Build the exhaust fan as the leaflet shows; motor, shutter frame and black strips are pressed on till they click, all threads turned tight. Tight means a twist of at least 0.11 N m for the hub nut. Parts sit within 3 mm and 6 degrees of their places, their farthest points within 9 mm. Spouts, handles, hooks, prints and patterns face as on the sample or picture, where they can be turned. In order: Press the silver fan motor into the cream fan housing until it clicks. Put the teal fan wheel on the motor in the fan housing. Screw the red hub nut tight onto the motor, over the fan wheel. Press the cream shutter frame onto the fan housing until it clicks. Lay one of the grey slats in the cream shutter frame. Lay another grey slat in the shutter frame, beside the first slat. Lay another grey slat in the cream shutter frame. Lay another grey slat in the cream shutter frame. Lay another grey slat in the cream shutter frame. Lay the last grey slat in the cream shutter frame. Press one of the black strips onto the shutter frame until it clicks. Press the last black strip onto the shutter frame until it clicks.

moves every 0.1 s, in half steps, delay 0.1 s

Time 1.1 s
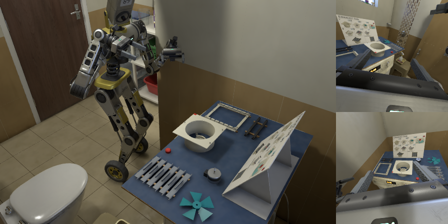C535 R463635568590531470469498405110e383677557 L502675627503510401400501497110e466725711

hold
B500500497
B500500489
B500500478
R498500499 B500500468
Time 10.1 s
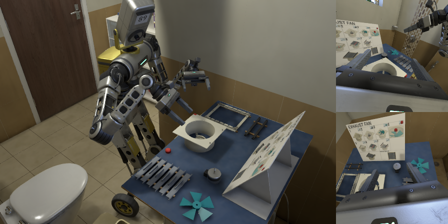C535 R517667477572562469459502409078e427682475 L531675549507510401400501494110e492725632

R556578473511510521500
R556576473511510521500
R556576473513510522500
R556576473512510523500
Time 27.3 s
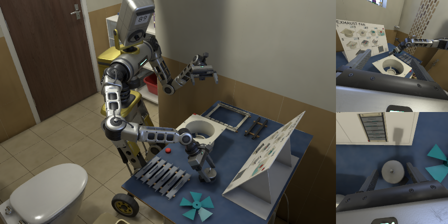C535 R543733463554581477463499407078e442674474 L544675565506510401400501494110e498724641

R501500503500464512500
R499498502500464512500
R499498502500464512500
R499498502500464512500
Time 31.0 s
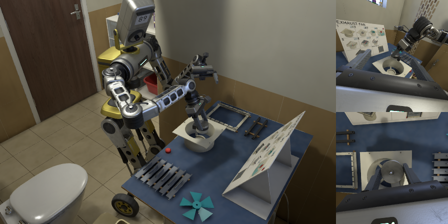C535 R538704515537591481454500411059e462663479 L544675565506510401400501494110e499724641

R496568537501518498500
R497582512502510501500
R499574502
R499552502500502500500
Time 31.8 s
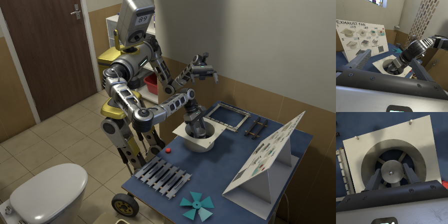C535 R537725524533591475439501421059e469673485 L544675565506510401400501494110e499725641

hold
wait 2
R497510501
R497522501502500501500
R497524501
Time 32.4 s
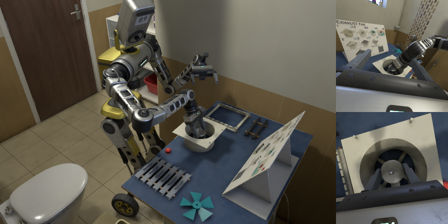C535 R536727524533591475439501420059e469673485 L544675565506510401400501494110e499725641

R500518500
R499514502
R499514502
R500518500
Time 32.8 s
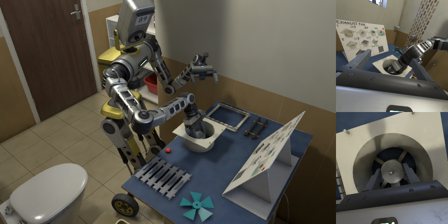C535 R536731524533591476439501420059e468676485 L544675565506510401400501494110e499725641

R500520500
R497532501
R497540501502500501500
R498542499
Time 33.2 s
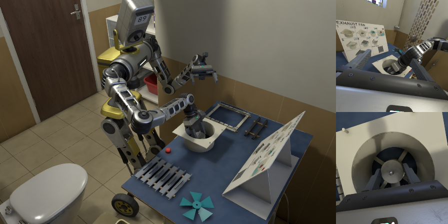C535 R536732524534591475439501421059e468676485 L543674565506510401400502494110e499725641

R498540499
R497526501
R499512502
R499502502
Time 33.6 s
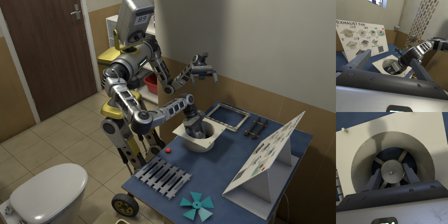C535 R536732524535590475439501421059e468677485 L543675565506510401400501494110e499725641

R499494502
R499492502e499488497
hold
R500492500
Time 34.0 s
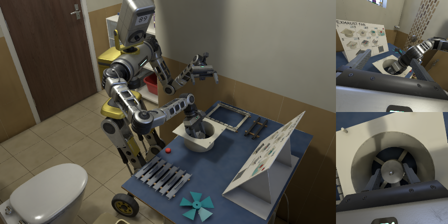C535 R536732524533591476439501421059e468676485 L544675565506510401400501494110e499725641

hold
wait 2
R500498500
R500502500
hold
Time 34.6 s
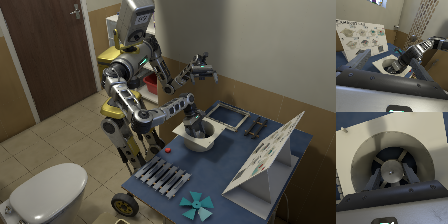C535 R536732524533591476439501421059e468675485 L544675565506510401400501494110e499724641

hold
hold
R499500502502500501513
hold
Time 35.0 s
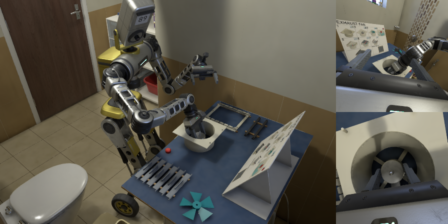C535 R536732524533591476439501421059e468676485 L544675565506510401400501494110e499724641

hold
hold
R498486499
R498458499
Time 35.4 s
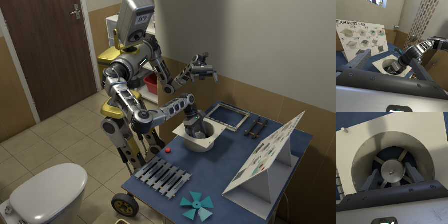C535 R536732524533591476439501421072e468676485 L544675565506510401400501494110e499724641

R500428500
R500408500
R499402490
R498408473498500499500
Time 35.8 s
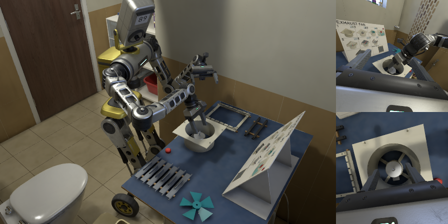C535 R536715524533591477439502421072e469670484 L544675565506510401400501494110e499724641

R493434446
R490472417498500499500
R490496398498500499500e434490467
R487504394497500498500e430492469
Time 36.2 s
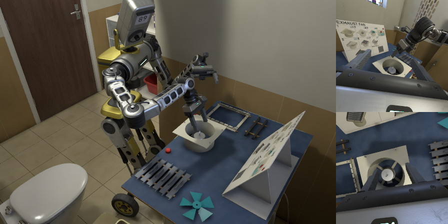C535 R535703513534591475439501421072e462663479 L544675565506510401400501494110e499724641

R487504394498500496500e429496474
R489504395e435500479
R489502395497500498500e444496485
R487504394497500498500e451496489
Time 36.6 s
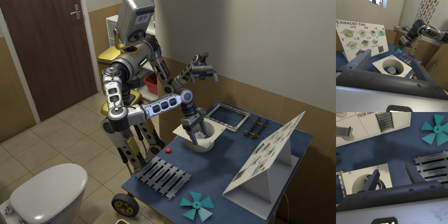C535 R532704486536590474440501420072e447662474 L544675565506510401400501494110e498724641

R487502394498502496500e456498492
R489504395e464498494
R488510397497500498500
R488516397497500498500
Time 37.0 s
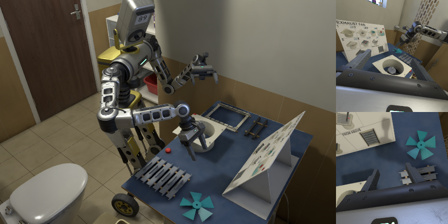C535 R529705463537589473439501421072e438662472 L544675565506510401400501494110e498724641

R487528401497500498500
R490542405498500496500
R490554412
R490562417497500498500
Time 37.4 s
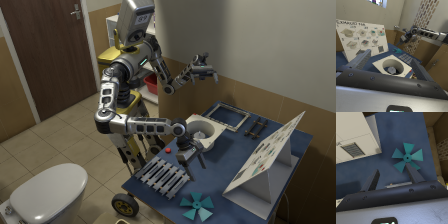C535 R527713441539588471439501421072e435663471 L544675565506510401400501494110e498724641

R492562428
R495554439
R497540458
R497522482498502499500
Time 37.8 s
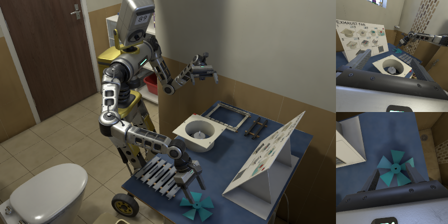C535 R525725426539587470439500421072e438667472 L544675565506510401400501494110e498724641

R499508497
hold
R502502501
hold
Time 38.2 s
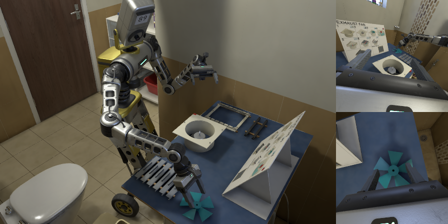C535 R525727425539587469439500421072e439669473 L544675565506510401400501494110e498724641

hold
hold
R500518500501500498474
R500534500
R500536500500498500500
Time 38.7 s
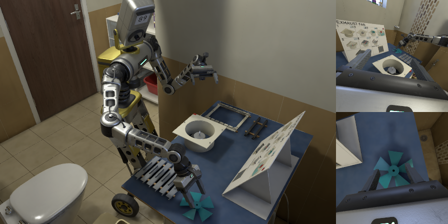C535 R525729425540587470439500421055e439669473 L544675565506510401400501494110e498724641

R500528500
R500520500
R500514500
hold
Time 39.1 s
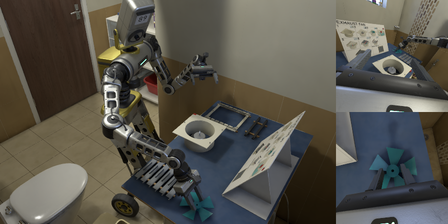C535 R525735425540587470439500420046e440672473 L544675565506510401400501494110e498724641

hold
hold
R500500500500500500486
hold
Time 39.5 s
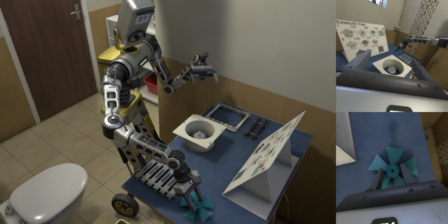C535 R525736425540587470439500420046e440672473 L544675565506510401400501494110e498724641

hold
hold
R501488503
R500462507500500500497
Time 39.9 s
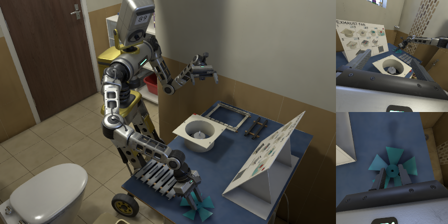C535 R525736425540586470439500420035e440672473 L544675565506510401400501494110e498724641

R502434520
R504422544
R507418562
R508420568502500501500e487468494
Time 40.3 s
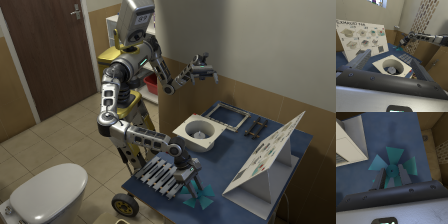C535 R526721432540586470439500420035e436667472 L544675565506510401400501494110e498724641

R509426573
R509438582
R511454591
R511472598
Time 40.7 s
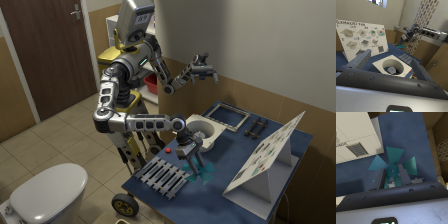C535 R527706449540587470439500421035e434662471 L544675565506510401400501494110e498724641

R512488603
R513500606
R513504606
R511504605
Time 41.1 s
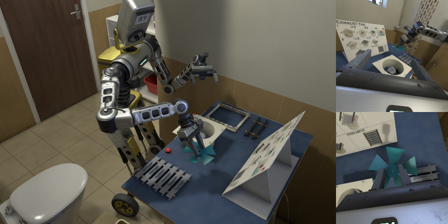C535 R530704472540587470439500421035e437662472 L544675565506510401400501494110e498724641

R512504603e544502508
R512504603e556500513
R511504605e562502517
R511504605
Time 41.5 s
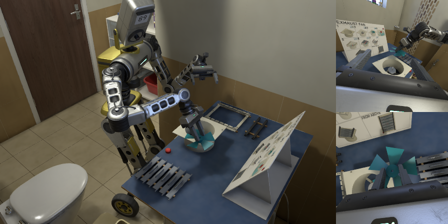C535 R532705495540587470439500421035e447663474 L544675565506510401400501494110e498724641

R512502603
R512504603
R510516592500498500500
R507536562
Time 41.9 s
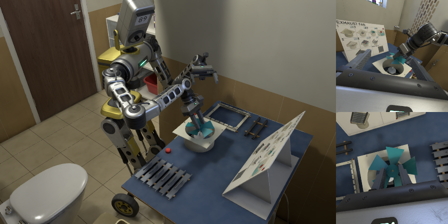C535 R535706518540587470440501420035e463665480 L544675565506510401400501494110e499725641

R504542533
R502528513
R501512503
R500506500
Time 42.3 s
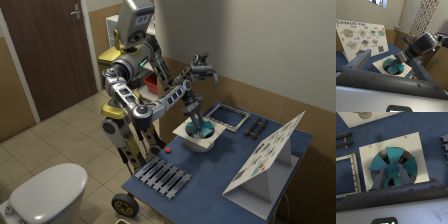C535 R536713524540587470440500420035e469669484 L544675565506510401400501494110e499725641

hold
hold
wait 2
R503514499
R503528499499502502500
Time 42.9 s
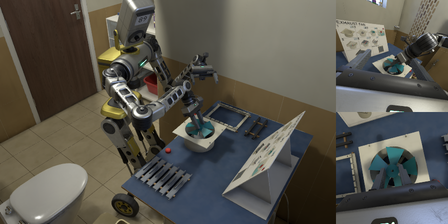C535 R536713524540587470440501420035e469669484 L544675565506510401400501494110e499725641

R503530499
R500526500
R498522499
R500522500
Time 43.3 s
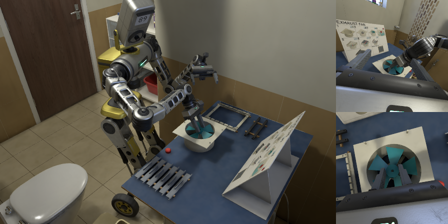C535 R536719524539587470439500421035e469672485 L544675565506510401400501494110e499725641

R500522500
R500520500
R500512500
hold
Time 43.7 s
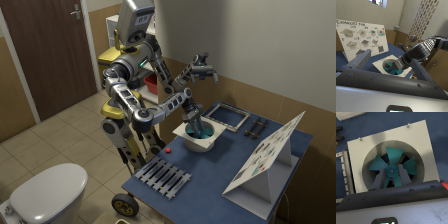C535 R536723524539587470439500421035e469674485 L544675565506510401400501494110e499725641

hold
R500502500500500500511
hold
hold
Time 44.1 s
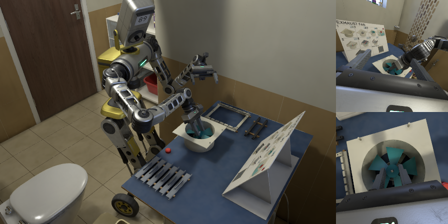C535 R536724524540587469439500421040e469674485 L544675565506510401400501494110e499725641

R500502500
R500496500
R500472500
R500444500e503466495
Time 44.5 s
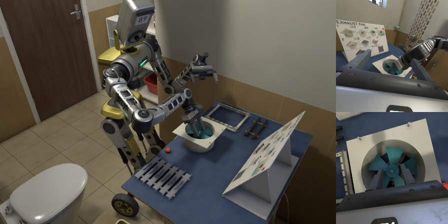C535 R536724524539587469439500421046e469674485 L544675565506510401400501494110e499725641

R500430500e505462496
R500434500
R500460500
R500486500
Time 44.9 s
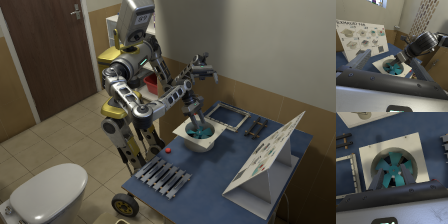C535 R536711524540587470439500421046e470667484 L544675565506510401400501494110e498724641

hold
hold
hold
L503498499499498497500
L511496497499494495500
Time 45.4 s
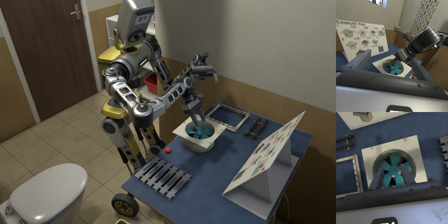C535 R536709524539587470439500421046e470667484 L544675565507510401400501493110e498724641

L519494495499490490500
L526490495498486485500e506498506
L534486495496482479500e508498510
L540482496497478475500e509496508
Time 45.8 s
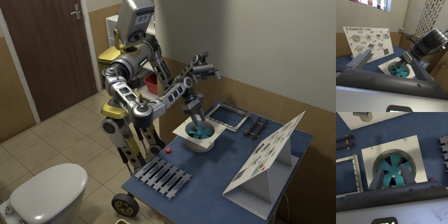C535 R536709524539587470439500421046e470667484 L548673564514508401401509487110e499724641

L544476496498476468500e510494506
L548468499498472461500e512494507
L549460504497468454500e514494508
R500500500 L549452508501466444500e514494511
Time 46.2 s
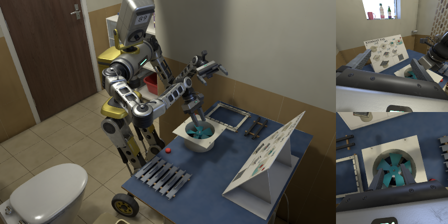C535 R536709524540587470439500421046e470667484 L557668563533500406410531469110e501723642

L542440512503464434500e518492513
L533430515505460426500e519490514
L520422521509458419500e520490517
L501414522514458411500e522486518
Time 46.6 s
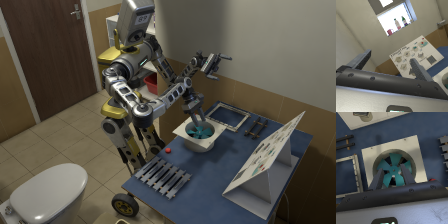C535 R536709524539587470439500421046e470667484 L567653566555477419454572448110e505721645

L483412520519458404500e525484520
L465412516522456399500e526482523
L446416512524454395500e528480524
L426424507524452391500e528478524
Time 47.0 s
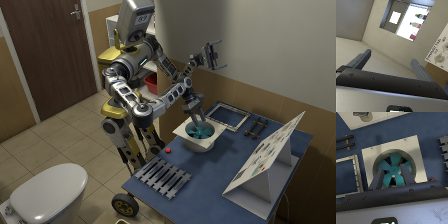C535 R536709524539587470439500421046e470667484 L562634570551447432533585459110e511717650

L411438500525452386500
L399452493526452385500
L390472485524452383500
L385496477523454381500
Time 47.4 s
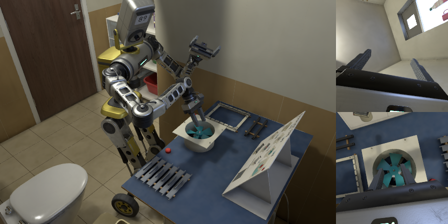C535 R536709524539587470439500421046e470667484 L541621569519429433596529497110e517712655

L386520473523456381500
L392544470521460380500e522470530
L403566467520464381500e518474525
L422584467519468383500e519470526
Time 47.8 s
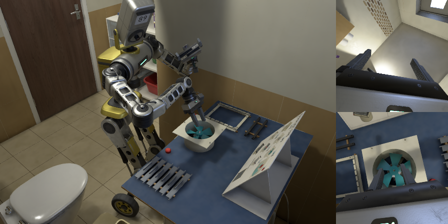C535 R536709524539587469439500421046e470667484 L517628563481442421577441525110e522706662

L439598473519474383500e518468528
L460608478521478389500e514470527
L479612485520480393500e512470526
L498612492520484398500e512470526
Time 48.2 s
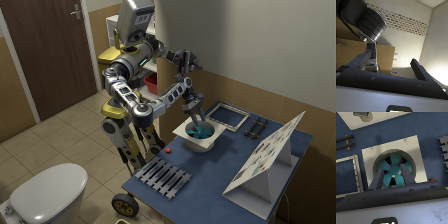C535 R536709524540587470439500421046e470667484 L505650557462481409500402521110e526699668

L517608499521488403500e510472522
L534600506524490407500e511470525
R502500504 L499502502499500502500
hold
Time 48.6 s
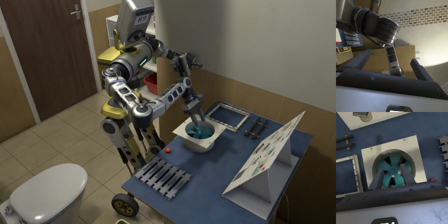C535 R536709524540587470439500421046e470667484 L505659556463498407469406514110e527696670

hold
hold
hold
R492500498500490504500
R481498493499480509500
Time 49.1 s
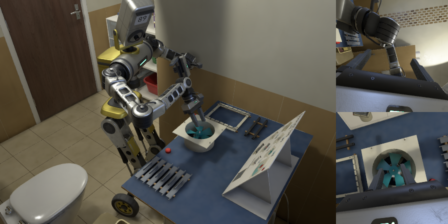C535 R536709524540587470440500420046e470667484 L504660556464498407469406514110e527697671

R473498491500474512500
R468498490499468513500
R468498488499466513500
R466498486500466516500
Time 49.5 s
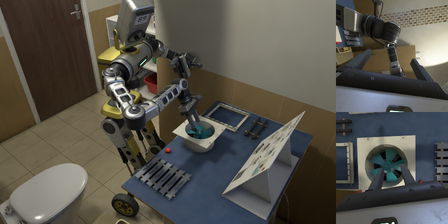C535 R529709521538590478459495409046e463665480 L504660556464498407469406514110e527697671

R465498488500466516500
R465498488499466513500
R465498488499466513500
R465498488500466516500
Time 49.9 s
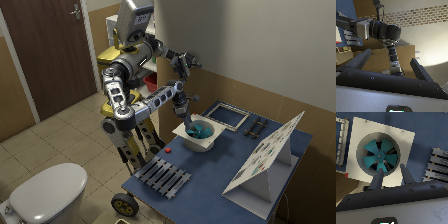C535 R521708518532594487484491402046e453663475 L504660556464498407469406514110e527697671

R466498486500466516500
R464496485498466515500
R463496487498466515500
R465498488501466514500
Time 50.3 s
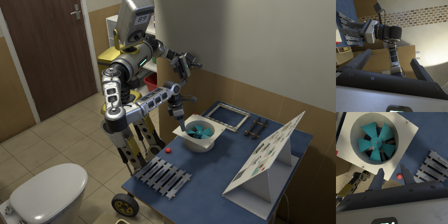C535 R513708514524597493511490401046e445662473 L504660556464498407469406514110e527697671

R466500486501466514500
R464502485498466515500
R464506485498466515500
R464510485500466516500
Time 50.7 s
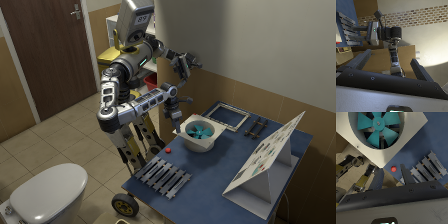C535 R504708511515599498537493407046e438661472 L504660556464498407469406514110e527697671

R466520486500468516500
R468534488499468513500
R474560489500470512500
R481580493498476511500
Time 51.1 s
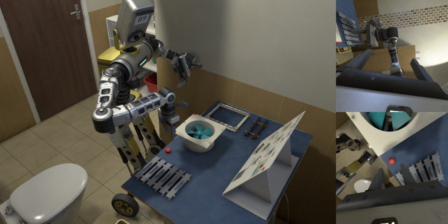C535 R497714508504600500559498420046e433661471 L504660556464498407469406514110e527697671

R490582497498486508500e502518501
R497570501501492503500e505514503
R502544501e503508502
R502520501
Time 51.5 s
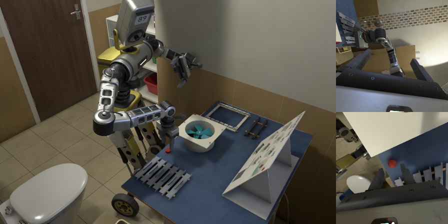C535 R494730507500600501567501426046e432665471 L504660556464498407469406514110e527697671

hold
hold
R502500501
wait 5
R504498505
